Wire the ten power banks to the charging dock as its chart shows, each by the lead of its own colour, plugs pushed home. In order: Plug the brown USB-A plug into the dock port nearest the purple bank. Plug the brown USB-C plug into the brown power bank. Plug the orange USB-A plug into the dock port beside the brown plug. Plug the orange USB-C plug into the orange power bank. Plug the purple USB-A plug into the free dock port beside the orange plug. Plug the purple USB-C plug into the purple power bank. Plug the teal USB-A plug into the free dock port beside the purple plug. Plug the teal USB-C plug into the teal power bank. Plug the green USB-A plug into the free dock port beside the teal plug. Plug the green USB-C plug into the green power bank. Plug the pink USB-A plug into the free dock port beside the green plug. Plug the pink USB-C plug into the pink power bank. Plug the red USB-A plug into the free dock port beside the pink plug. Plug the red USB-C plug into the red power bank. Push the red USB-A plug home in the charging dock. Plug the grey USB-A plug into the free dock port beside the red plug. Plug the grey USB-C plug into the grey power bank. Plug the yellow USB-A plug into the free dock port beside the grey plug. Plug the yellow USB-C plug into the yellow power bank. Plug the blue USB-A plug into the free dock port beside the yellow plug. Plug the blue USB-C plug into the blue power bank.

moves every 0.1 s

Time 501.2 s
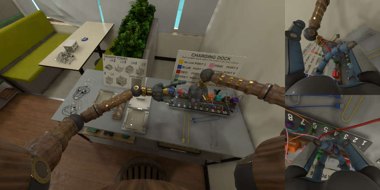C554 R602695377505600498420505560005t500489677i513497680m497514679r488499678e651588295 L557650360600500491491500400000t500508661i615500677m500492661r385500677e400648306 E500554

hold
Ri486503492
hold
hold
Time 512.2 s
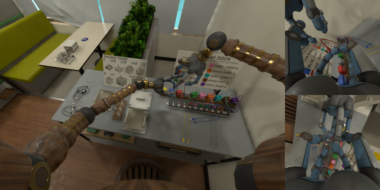C554 R564637380472596504559513580056t500462679i538500679m500537679r463500679e652573298 L561657381600500491491500400000t500508661i615500677m500492662r385500677e415645315 E500554

R498503499t500502500i498500500m500498500r503500500
R496509500t500504500i496500500m500495500r505500500
R494514500t500504500i496500500r505500500
R493517500499500500500t500504500i496500500m500495500r505500500
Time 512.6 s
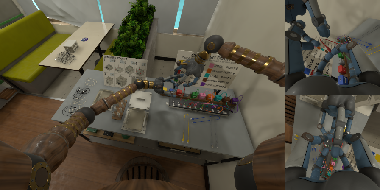C554 R562642380472596504559514580048t500466679i534500679m500533679r467500679e651576299 L561657381600500491491500400000t500508661i615500677m500492662r385500677e415645315 E500554

R493518500t500504500i496500500m500495500r505500500
R493518499t500504500i496500500m500495500r505500500e495509506
R494514499500500500500t500504500i495500500m500495500r506500500e496507505
R496510499t500504500i495500500m500495500r506500500e497505504
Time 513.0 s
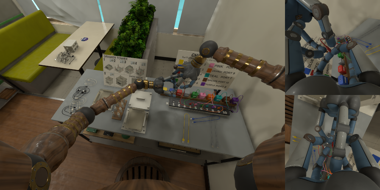C554 R560648381472596503559515579039t500470679i530500679m500528679r472500679e650579301 L561657381600500491491500400000t500508661i615500677m500492662r385500677e415645315 E500554

R497505499t500504500i495500500m500495500r506500500e497506503
Rt500504500i495500500m500495500r506500500e498504502
Rt500504500i495500500m500495500r506500500
Rt500504500i495500500m500495500r506500499
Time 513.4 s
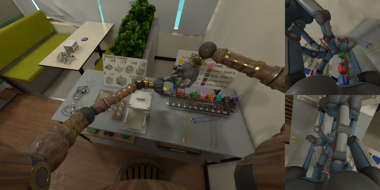C554 R560650381472596503559514579028t500475679i524500679m500523679r479500679e650580301 L561657381600500491491500400000t500508661i615500677m500492662r385500677e415645316 E500554

Rt500504500i495500500m500495500r506500499
Rt500505500i495500500m500494500r506500500
Rt500505500i495500500m500494500r505500500
Rt500505500i494500500m500494500r505500500
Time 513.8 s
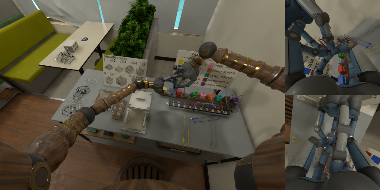C554 R560650381472596503559514579017t500481679i519500679m500517680r485500679e650580301 L561657381600500491491500400000t500508661i615500677m500492661r385500677e415645316 E500554

Rt500505500i494500499m500493499r500500499
Rt500505500i494500499m500493499
Rt500505500i499500499m500498499
Rt500505500
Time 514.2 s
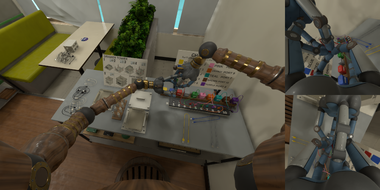C554 R560650381472596503559514579007t500487679i515500679m500514680r484500679e650580301 L561657381600500491491500400000t500508661i615500677m500492661r385500677e415645315 E500554

Rt500501499i496500498m500494497r503500498
Rt500502498i492500497m500490495r506500497
Rt500502497i491500496m501488494r507500497 Lt500492494m500512491
Rt500506496i488501494m501486493r511501495 Lt500497498m500505497
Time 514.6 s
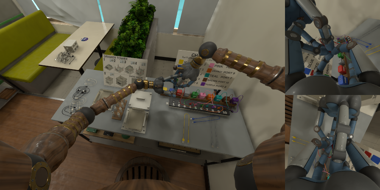C554 R560650381472596503559514579006t500487678i514499679m500512679r485499678e650580301 L561657380600500491491500400000t500508661i615500677m499492662r385500677e415645315 E500554

Rt500508495i486501492m501484491r513501493 L499499499t500501500m500499500
Rt500509495i485501491m501483491r514501492 Lt500501500
Rm501484491r514502492 Lt500502499m500499499
Rt500507496i488500493m501486492r512502493 Lt500502500m500498499
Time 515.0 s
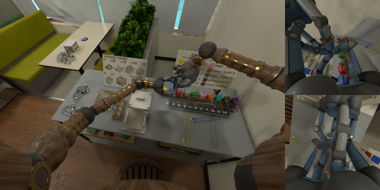C554 R560650381472596503559514579002t500489677i513500678m498510679r486498678e650580301 L561657381600500491491500400001t500510661i615500677m499489662r385500677e415645315 E500554

Rt500505498i490500495m501489494r510502495 Lt500506500i509500496m500494499r491500496
Lt500514501i520500490m501487500r484500492
Lt500519501i518500490m501482501r479500488
Rt500505497 Lt500515501i516500489r481500487
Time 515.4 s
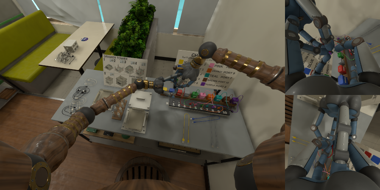C554 R560650381472596503559514579002t500489678i512501678m498511679r486498678e650580301 L561657381600500491491500400031t500526662i629500670m500476662r367500668e415645315 E500554

Rt500506496i489499494m502487493r511502494 Lt500507501i516500488r486500490
Rt500507496i487499493m502486492r513502493 Li517500487r491500493
Rt500508495i486499492m502484491r514502492 L498498499i516500488r495500496
Rm502484490r515502491 L495501499
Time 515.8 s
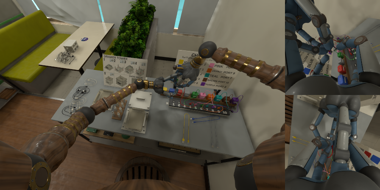C554 R560649381473596503559514579001t500489678i512501678m498510679r486497678e649580301 L561657381600501491491500400041t500530663i634500667m500470663r356500659e415645316 E500554

Ri486499492r515503492 L492505499i516500487r498500498
L488509500i516500487
R500500499 L483511500i515500486
R504499498t500507496i488499493m503487492r512503493 L475509500i511500489
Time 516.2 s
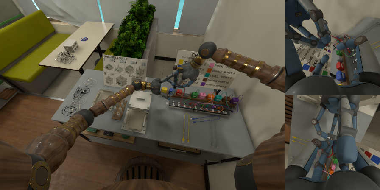C554 R560650381472596503559514579001t500489677i512501678m497510679r486497678e650580301 L555662381600500491491500400041t500530663i652500652m500470663r354500657e413647313 E500554

R509500497499500501500t500505498i490499495m503489494r510503495 L467507502i499500501e486501494
R518503492496500502500 L462507503i494500506e483499494
R528508487493500503500t500505497 L460509503i492500508e484501493
R536517489490498503500 L466512503e489501494
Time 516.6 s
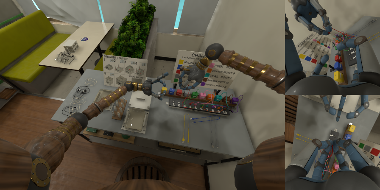C554 R570653377469595496558522578002t500489678i512501679m498510679r486497679e653582296 L539665383600500491491500400041t500530663i647500656m500470663r354500657e406648308 E500554

R538525497489494502500 L474513502
R529529518495488495500t500507496i488499493m502486492r512503493 L485508501
R517529538503483489500t500508496i486499492m502485491r514503492e475494542
R503526552509481484500t500509495i485499491m502484490r515503491e467488551 L498500500
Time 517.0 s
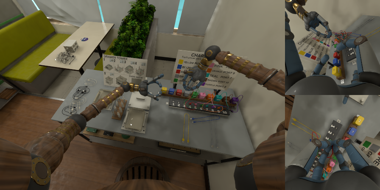C554 R581664385476596486546524585001t500489678i512501678m497510679r486497678e648584303 L533668384600500491491500400041t500530663i646500657m500470663r354500657e403649307 E500554

R495524555513482482500e465490548
R493524544512485484500
R495526529509490489500
R497528514506495494500
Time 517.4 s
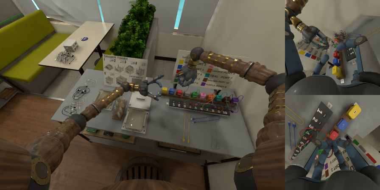C554 R582677404499600498529503596001t500489678i512502678m497510679r486497678e637583317 L534668383600500491491500400041t500530663i646500657m500470663r354500657e404649306 E500554

R498529505
R498523500e493512503
R498515499t500507496i488498493m503486492r513503493e494506504
R498506499t500506497i489498494m503488493r511503494e495504504
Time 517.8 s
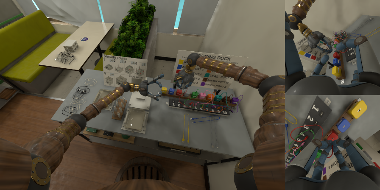C554 R581686405500600499528501596001t500489678i512502678m497510679r486497678e633588319 L534669384600500491491500400041t500530663i646500657m500470663r354500657e403649306 E500554

R498501499t500505497i490498494
hold
hold
hold
hold
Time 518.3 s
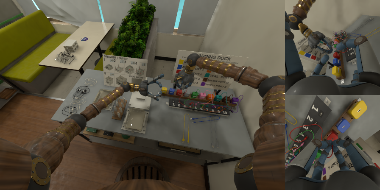C554 R581687405500600500528500596001t500489678i512501678m497510679r486497678e633588319 L534668384600500491491500400041t500530663i646500657m500470663r354500657e403649306 E500554

hold
R499505498506494503500
R500511497511488507500
R503514495513492508500
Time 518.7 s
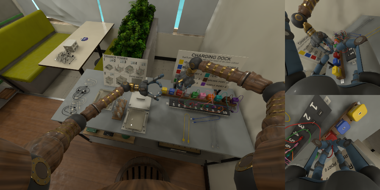C554 R581689405495600507520494598001t500489678i512501678m497510679r486497678e638591313 L534668383600500491491500400041t500530663i646500657m500470663r354500657e404649306 E500554

R502513494513498507500t500507496i487499493m503486492r513503493
R500509496509500504500t500508495i486499492m503485491r514503492
R499505498t500509495i485499491m503484490r515503491
R499503498t500505497i490499494m503488493r510503494
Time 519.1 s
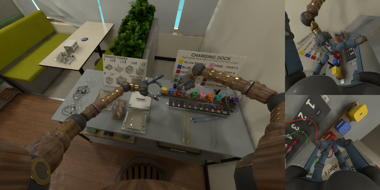C554 R581694405488597519518483597001t500489677i512502678m497510679r487497678e642597305 L534668384600500491491500400041t500530663i646500657m500470663r354500657e403649307 E500554

R500501498r510503495
R501500497499500499500i490498495e497497506
R501500498497500498500t500507497i488498494m503487493r512503494
R499500500494500497500t500506497i490498494m503488493r511503494
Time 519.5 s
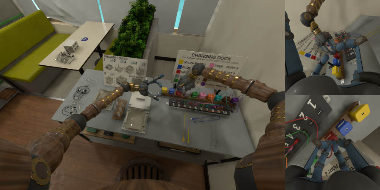C554 R582694404490598517518485597001t500489678i512502678m497510679r486497679e642596306 L534668384600500491491500400041t500530663i646500657m500470663r354500657e404649307 E500554

R498501502491499496500i488499493m503487492r512503493 L499499499
R497501504491499494500t500507495i487498492m503485491r514503492
R496502504491500494500t500508495i485498492m503484490r515503491
R496504502493500495500
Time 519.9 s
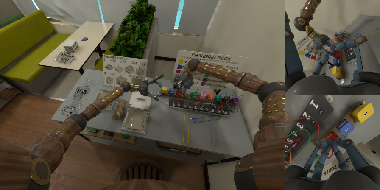C554 R582695406497600504517497599001t500489677i512502678m497510679r487497678e635593315 L534668384600500491491500400041t500530663i646500657m500470663r354500657e404649307 E500554

R497505500496500496500
R498504499
hold
hold
hold
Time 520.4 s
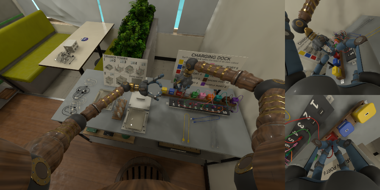C554 R581695406499600502517498599000t500489677i512502678m497510679r487497678e632593319 L534668384600500491491500400041t500530663i646500657m500470663r354500657e404649307 E500554

R499504499500500501500
R499505499
R499507499
R499508498
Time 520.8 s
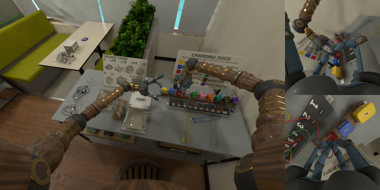C554 R581695406499600502517499599000t500490677i512502678m497509679r487497678e632593318 L534668384600500491491500400041t500530663i646500657m500470663r354500657e404649307 E500554

R499508498
R499506499
hold
R499503498
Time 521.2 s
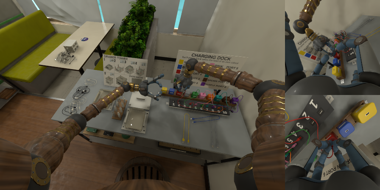C554 R581696406499600502517499599000t500489677i512502678m497509679r487496678e632594319 L534668384600500491491500400041t500530663i646500657m500470663r354500657e404649307 E500554

R499500498
R499500499
R499499499
hold
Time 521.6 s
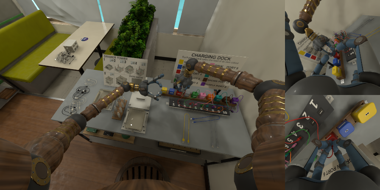C554 R581696406498600502517499599001t500489677i512502678m497509679r487497678e632594318 L534668384600500491491500400041t500530663i646500657m500470663r354500657e404649307 E500554

hold
Rt500506497i488498494m503487493r512503494 L493499499
Rt500499499i497498496m503497496r503503497 L486499500
Rt500486501i513498500m503515500r488503500 L477499501
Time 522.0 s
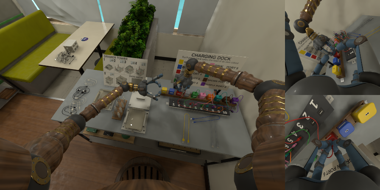C554 R581696406498600502517499599002t500489678i512502678m497510679r486497678e632594318 L531668384600500491491500400041t500530663i646500657m500470663r354500657e402649306 E500554

R499497499t500477502i522498500m503521500r477503501e496496505 L472499501e489497498
R498490499t500480501i526499502m502525501r475503502 L476499501
R499482499t500485500i517500501m500519501r478502501 L484499500
R500473498t500493500r485501500 L493499499
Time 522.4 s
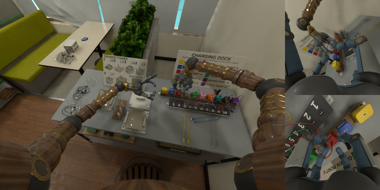C554 R581692406498600502517499599048t500466679i536500679m500533678r463500679e634591318 L522668385600500491491500400041t500530663i646500657m500470663r354500657e398649303 E500554

R500465498i502500500r497500500
R499455496r503500500e505476502 L500499498
R498445493e507470501
R497438488e509467498
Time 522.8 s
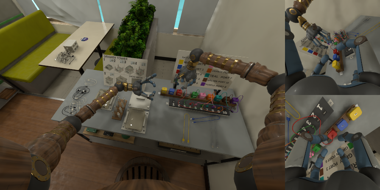C554 R581674404499600502517498599056t500462679i538500679m500538679r461500679e637581316 L522669385600500491491500400041t500530663i646500657m500470663r354500657e397649303 E500554

R497436484499501500500e509468496
R501447481499505500500e510475492
R507467478499511500500e511483489
R517497474498520500500
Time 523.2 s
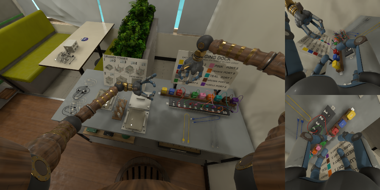C554 R581653398499600502522498597056t500462679i538500679m500538679r462500678e644569311 L522668385600500491491500400041t500530663i646500657m500470663r354500657e398649304 E500554

R525522471498528500500
R529536469499532500500
R530539468499532500500e516523471
R526538471499529500500e513522473
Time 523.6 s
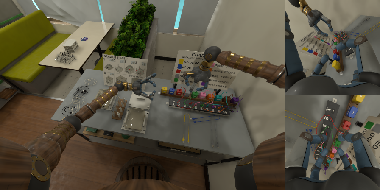C554 R592662386500600501560499580056t500462679i538500679m500538679r462500678e652576298 L522668385600500491491500400041t500530663i646500657m500470663r354500657e397648303 E500554

R521537476499525500500e508523479
R512537484499516500500e502524488
R505535492500507499500e498520496
R501533497e494519503
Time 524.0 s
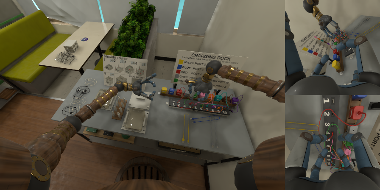C554 R601682377500600500583500556056t500462679i538500679m500538679r462500678e654586291 L521668385600500491491500400041t500530663i646500657m500470663r354500657e397648304 E500554

R500530499e494518503
R499522498500500500500e495513503
R499514498
R499506498
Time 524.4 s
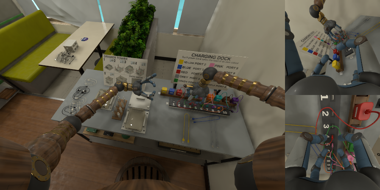C554 R601692377500600500583500556056t500462679i538500679m500538679r462500678e653591291 L522668385600500491491500400041t500530663i646500657m500470663r354500657e397648304 E500554

hold
hold
hold
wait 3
R499503499t500506499i495500500m500495500r504500500
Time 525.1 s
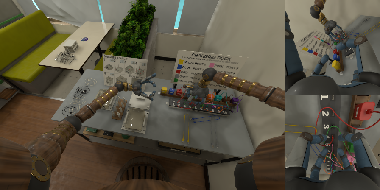C554 R601693377500600500583500556056t500462679i538500679m500538679r462500678e653592291 L522668385600500491491500400041t500530663i646500657m500470663r354500657e398648304 E500554

R499508499t500506499
R499514499t500505500r504500500
R499517500t500504500i495500500m500495500r504500500
R499519499t500504500i495500500m500495500r504500500
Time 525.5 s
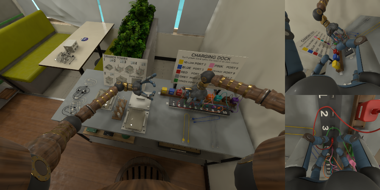C554 R601700377500600499583500556043t500469679i532500679m500532679r467500679e651595291 L522668385600500491491500400041t500530663i646500657m500470663r354500657e398648304 E500554

R499518499t500504500i495500500m500495500r504500500e494510504
R499514499t500504500i495500500m500495500r504500500e495507504
R498510499t500504500i495500500m500495500r504500500e496506503
R499505499t500504500i495500500m500495500r504500500
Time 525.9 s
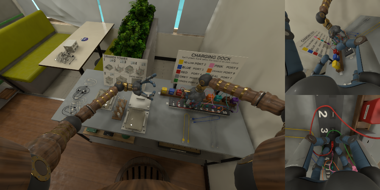C554 R601706377500600500583500556034t500474678i527500679m500527679r471500679e650599292 L522669385600500491491500400041t500530663i646500657m500470663r354500657e398648304 E500554

Rt500504500i495500500m500495500r505500500
Rt500504500i495500500m500495500r505500500
Rt500504500i495500500m500495500r505500500
Rt500504500i494500500m500495500r505500500
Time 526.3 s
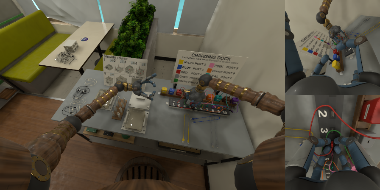C554 R601706377500600500583500556023t500479679i521500679m500521679r476500679e650599292 L522668385600500491491500400041t500530663i646500657m500470663r354500657e398648304 E500554

Rt500504500i494500500m500494500r505500500
Rt500504500i494500500m500494500r505500500
Rt500504500i494500499m500494499r505500500
Rt500504500i494500499m500494499r505500500
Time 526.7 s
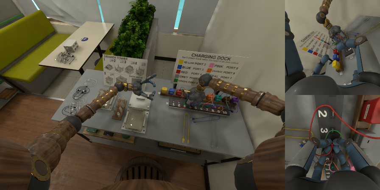C554 R601706377500600500583500556013t500483679i515500680m500516680r481500679e650599292 L522668385600500491491500400041t500530663i646500657m500470663r354500657e398648304 E500554

Rt500499500i499500499m500499499r506500500
Rt500502498i495500497m500495497r504500497
Rt500504497i492500495m500492495r506500495
Rt500504498i493500497m500494497r503500497
Rt500503499i494500497r504500498
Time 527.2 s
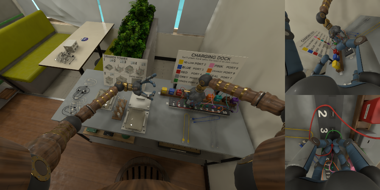C554 R601706377500600500583500556011t500484678i514500679m500515679r483500679e650599292 L522668385600500491491500400041t500530663i646500657m500470663r354500657e397648304 E500554

Rt500504499i493500497m499493497r506500498
R499501499t500507497i488500494m499488494r511500494
R499503499t500509495i485500491m499485491r514500492
R499505499t500510494i484500490m499484491r515500491
R499507499t500511494i482499490m499483490r517501491
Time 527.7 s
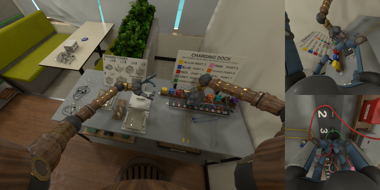C554 R601707378500600500583500556009t500485678i513501678m501513678r484500678e650600292 L522668385600500491491500400041t500530663i646500657m500470663r354500657e398648304 E500554

R500508499t500511493i481499488m499482489r518501489
R500508499i481498489r518501490
R500507499i481499489m499482489r518500490
R500505499
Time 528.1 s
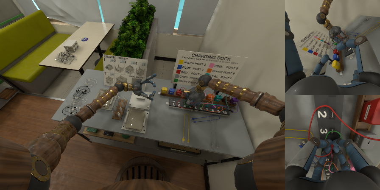C554 R601707378500600500583500556008t500485677i512501678m501513678r484499678e650600293 L522669385600500491491500400041t500530663i646500657m500470663r354500657e398648305 E500554

R500501499
R500497498
R500497498
R500497499
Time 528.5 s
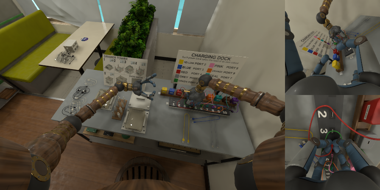C554 R601707377500600500583500556008t500485677i513500679m501513678r484499678e650600292 L522669385600500491491500400041t500530663i646500657m500470663r354500657e398648304 E500554

hold
hold
hold
Rt500509495i485500491m499486492r513501492 L500502491502499502500t500497500m500502500
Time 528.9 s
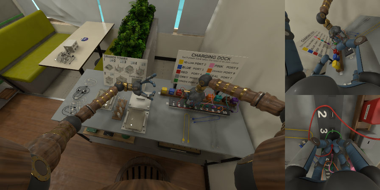C554 R601707377500600500583500556008t500485677i513500679m501513678r484499678e650600292 L522668385600500491491500400041t500530663i646500657m500470663r354500657e398648303 E500554

Rt500503499i495500498m500495498r505500498 L502506481504497505500t500495500m500505500
R499496499t500499500i501500500m500501500r499500500 L506511467506495510500t500495500e478505478
R499494499t500499500i501500500m500501500r499500500 L511513456509494514500t500495500m500505500e469498479
R499490499t500499499i501500499m500502499r498500499 L517512451513498517500t500499500m500502500
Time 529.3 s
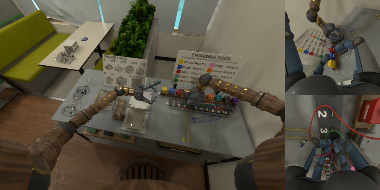C554 R601706377500600500583500556011t500483678i514500680m502514679r483498679e650599292 L524673375599512497496506400031t500525663i646500657m500474663r354500657e388650294 E500554

R500485499t500498499i502500499m499502499r498500499e502491502 L524510450515502520500t500496498i498500502m500506497r502500502
R499480499t500494500i507500500m499507500r494501500e503488502 L528506455515506520500t500500499i500500501m500501500r500500501
R499474499t500488501i514500500m499513501r489501501e504486502 L530502461514510519500t500495497i497500503m500507495r504500503
R499466498t500484501i518500500m499518501r484501501e506482500 L534500465514513518500t500500501i501500499m500500501r500500499e518454561
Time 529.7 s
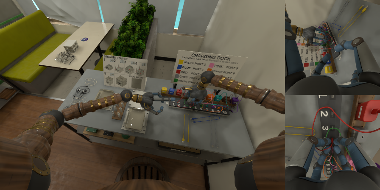C554 R601697378500600500583500556024t500477678i520501679m501520678r477499678e652594292 L537678354591542498484528405024t500522661i645500658m500478661r355500658e380632310 E500554

R498456495t500485501i517500500m499517501r484501501e508477498 L538497467514516518500t500498499i499500500m500504498r501500500e536463556
R498447492r489501501e509472496 L540493469514517518500t500496498i497500503m500507496r500499500e548466553
R498441487e510470494 L540491472514518517500t500501501i502500498m500499501r494500495e557477543
R496440486500499500500m500503500e509469493 L540491475514519516500i505500496m500496503r495500496e563493529
